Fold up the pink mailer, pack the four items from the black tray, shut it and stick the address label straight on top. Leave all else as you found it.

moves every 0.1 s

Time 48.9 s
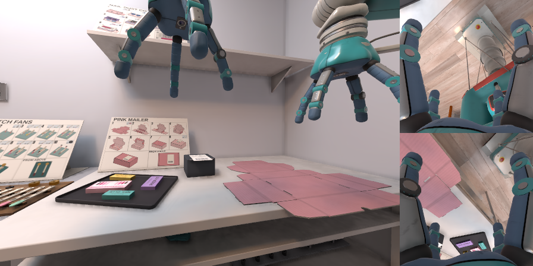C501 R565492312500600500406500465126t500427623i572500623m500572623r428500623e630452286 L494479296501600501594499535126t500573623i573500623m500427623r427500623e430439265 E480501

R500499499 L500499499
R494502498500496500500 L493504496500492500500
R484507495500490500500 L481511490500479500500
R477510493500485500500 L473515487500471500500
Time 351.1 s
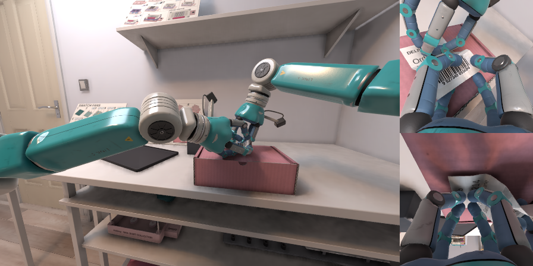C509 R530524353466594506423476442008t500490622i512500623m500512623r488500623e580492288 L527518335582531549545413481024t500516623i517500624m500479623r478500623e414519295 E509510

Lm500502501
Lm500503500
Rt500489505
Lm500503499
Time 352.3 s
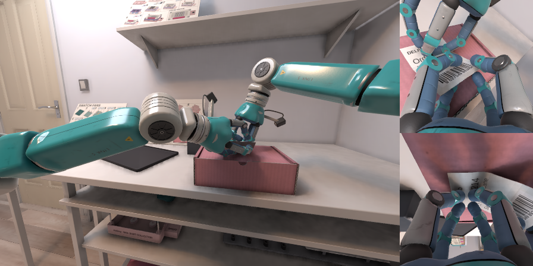C509 R530524353466594506423476441010t500488623i512500624m500512623r488500623e580492288 L527518335582531549545413481019t500516623i517500624m500484623r480500624e414519295 E509510

L498499493e498500499
L497498491e497502498
Ri502500501 L495497490e495503497
L485491489e486499497
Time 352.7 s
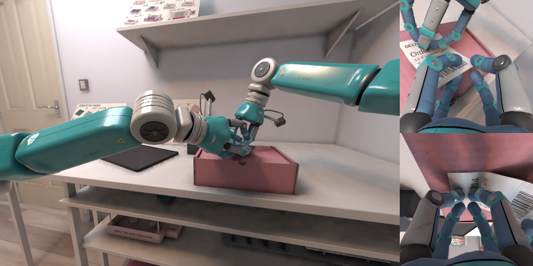C509 R530524353466594506423476441010t500488623i512500624m500512623r488500623e580492288 L525518331582531549545413480020t500516623i517500624m500484623r483500623e413520294 E509510

Rt500490504 L473483488e474492497
L465480494e467484497
L464480503e464478496
L463480509
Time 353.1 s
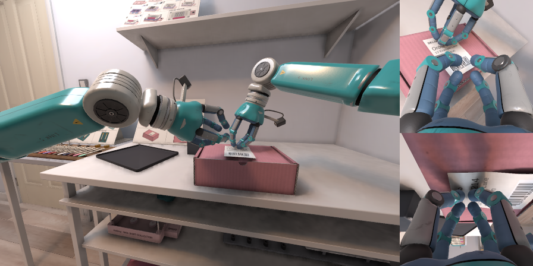C509 R530524353466594506423476441010t500488623i512500624m500512623r488500623e581493288 L510509329582531549545413481020t500516623i517500624m500484623r483500623e400514292 E509510

Rt500491504 L463480510
L463481510
L464480510
Ri501500500 L475486507
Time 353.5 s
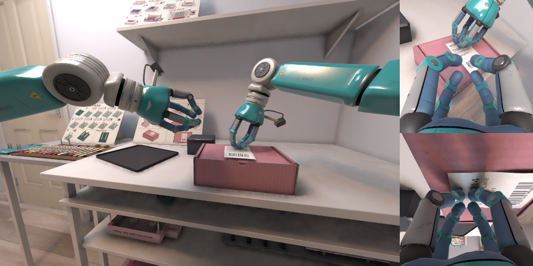C509 R530524353466594506423476441010t500488623i512500624m500512623r488500623e581493288 L494501333582531549545413480020t500516623i517500624m500484623r483500623e384502288 E509510

Rt500491504
hold
R501505500499500500500t500491504 L501499500
hold
hold
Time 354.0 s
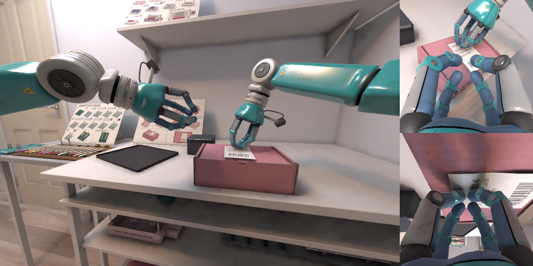C509 R530524353466594506423476441009t500489623i512500623m500512623r488500623e580492288 L493501333582531549545413480020t500516623i517500624m500484623r483500623e382500287 E509510

R500498495498506498500t500488504i503500500m500503500r497500500e500505499
R498492489497514495500t500481503i510500500m500508500r492500500
R496492483495521492500t500482502i508500500
R495495479494527490500i505500500
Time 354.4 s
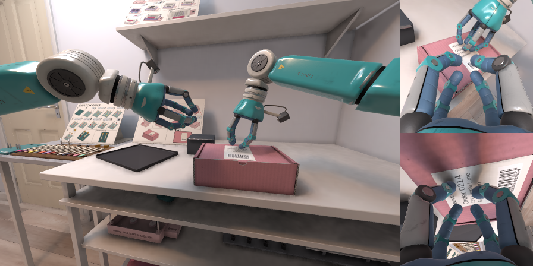C509 R529522348476597508409481462033t500471626i520500623m500518623r482500623e581493287 L493501333582531549545413480020t500516623i517500624m500484623r483500623e382500287 E509510

R494497477493529488500t500504498i501500500
R494498477493530488500t500509497e499488503
R493497477493530489500t500509498e500478504
R494498479494528490500t500505499e499476504
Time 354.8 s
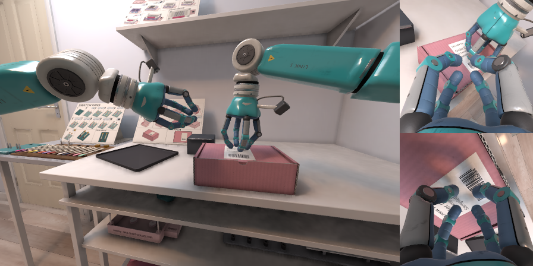C509 R527522339494600506400494501028t500478624i520500623m500519623r481500623e580489288 L493500333582531549545413480020t500516623i517500624m500484623r483500623e382500287 E509510

R496502486496518493500e498485502
R499508495e500497500
R500509499e502502499
R500509499
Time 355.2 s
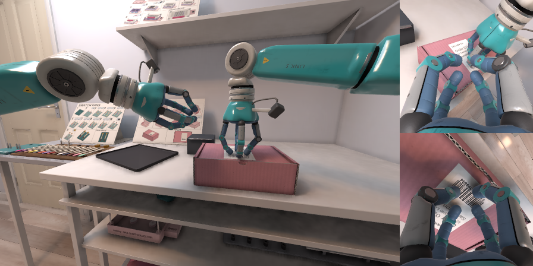C509 R527525336501600503401500517026t500480623i520500623m500520623r481500623e580485289 L493501333582531549545413480020t500516623i517500624m500484623r483500623e382500287 E509510

hold
R500503500
hold
hold
R500504500
R500505500
Rr499500501
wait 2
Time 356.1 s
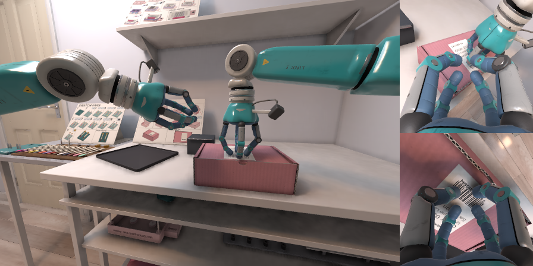C509 R527525336501600503401500517025t500481623i520500623m500519623r481500623e580486289 L493500333582531549545413480020t500516623i517500624m500484623r483500623e382500287 E509510

R501498504
R502491509
R503489517
R504491522
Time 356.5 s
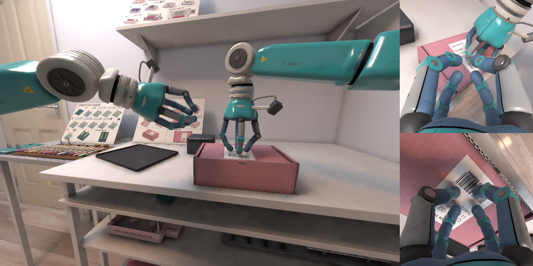C509 R527523340501600503401500517026t500480623i520500623m500520623r480500624e578483289 L493500333582531549545413480020t500516623i517500624m500484623r483500623e382500287 E509510

R504494525
R504496524
R502501514
R501506505
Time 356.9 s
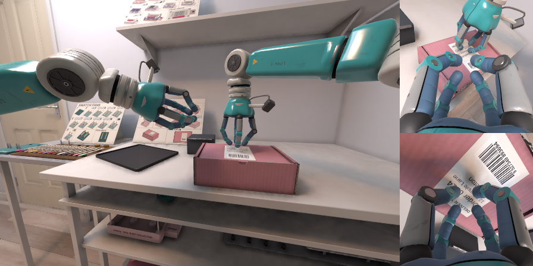C509 R529522349500600503401500517026t500480623i520500623m500520623r480500624e570479290 L493500333582531549545413480020t500516623i517500624m500484623r483500623e382500287 E509510

R501508500
R500508499
R500505499
hold
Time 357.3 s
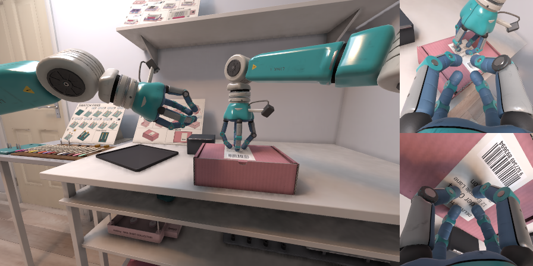C509 R529524350501600504401500517026t500480623i520500623m500520623r480500623e570481290 L493500333582531549545413480020t500516623i517500624m500484623r483500623e382500287 E509510

hold
R500505499
R500506499
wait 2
R503485497t500490500i509500500m500509500r490500500 L490497500t500508500i508500500m500492500r492500500
R510465492t500479499i520500499m500517500r480500499 L480494499t500516500i516500500m500483500r484500500e481484488
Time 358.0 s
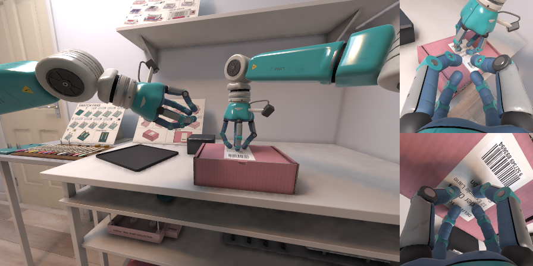C509 R530523349501600503401500517030t500478623i521500623m500521623r478500623e571480290 L492500333582531549545413481023t500518623i518500624m500482623r482500623e381499286 E509510

R524456483t500480500i520500500m500519500r480500499 L475492497t500521500i522500500m500478500r478500500e477480484
R536464474t500489500i513500500m500513500r487500500e551485492 L476492496e478480483
R544471471500500500500t500497500i505500500r495500500e558476486 L477493498e480480483
R544471470e557465480 L476494499e482480482
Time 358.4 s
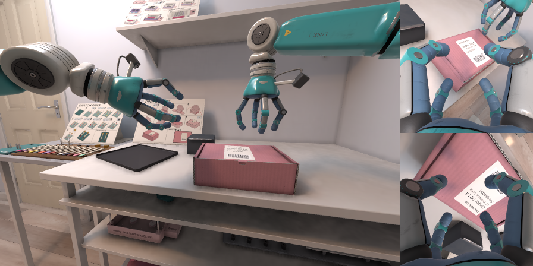C509 R543508341501600504401500517065t500460623i539500623m500539623r460500623e590471287 L481498332582531549545413480064t500539623i538500624m500462623r462500624e371490278 E509510

R543471469e551467476 L476493498e482477481
R540473471e543471474 L478492498t500501500
R526484482e526482482 L486495499
R509493493e508491493
